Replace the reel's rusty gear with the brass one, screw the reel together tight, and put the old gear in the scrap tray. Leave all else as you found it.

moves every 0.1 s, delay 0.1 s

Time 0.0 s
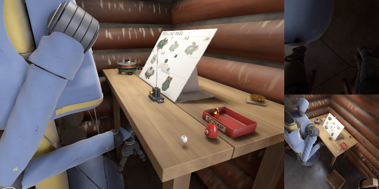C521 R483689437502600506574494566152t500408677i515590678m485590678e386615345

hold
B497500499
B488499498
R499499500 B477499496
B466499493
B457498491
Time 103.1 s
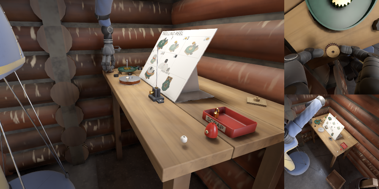C521 R444558522500600500483500401045t500466659i515533660m485533661e473411435

Rt500513500i500488500m500488500
Rt500506500i500493500m500493500
Rt500500498i500498498m500499498
Rt500505495i500495496m500495496
Rt500509493i500492495m500492495
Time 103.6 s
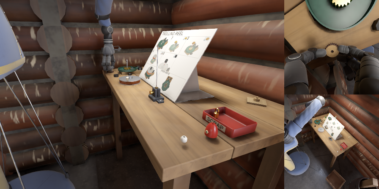C521 R444558522500600500483500401030t500473659i515526661m485525660e473411435

hold
R499497499t500512494i500490496m500490496
R500488499500499500500
R502477499500496500500
R508466497500490500500
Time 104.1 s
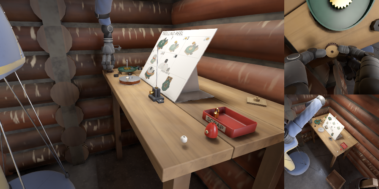C521 R444554522500600500486500401030t500473658i515526660m485525660e473408434

R515460494500485500500
R523461491500483500500
R528466488499482500500
R534476486499482500500e500476481
R536486486500482500500
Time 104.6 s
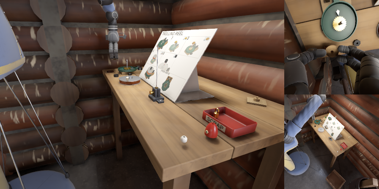C521 R455537517500600500514500401030t500473658i515526660m485525660e472394425

R533494488500484500500
R526498490500488500500
R515498494500494500500
R505498498
hold
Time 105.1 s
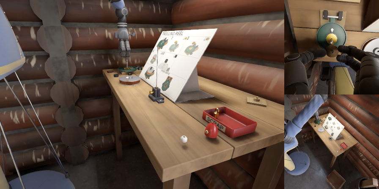C521 R469534512500600501535501406030t500473658i515526660m485525660e474388418

hold
hold
R505501504500499499500
R511503507
R510505508
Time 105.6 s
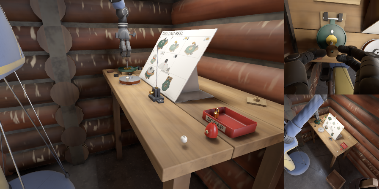C521 R471535513501600500535500407030t500473658i515526660m485525660e474388418

R507505506
R503505503
R500504500
R499504500
R499503500
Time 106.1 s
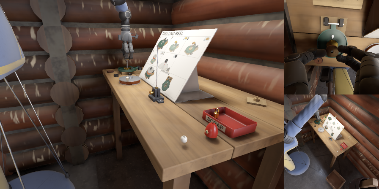C521 R474538515501600500535500406030t500473658i515526660m485525660e474392421

R499502500
hold
hold
hold
R498508501
R498518501
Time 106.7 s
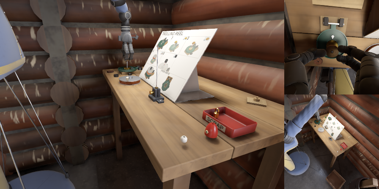C521 R474539515501600500535500406030t500473658i515526660m485525660e475392421

R499523500
R499521501e509523504
R499516501e511523501
R499510500e510519499
R499504500
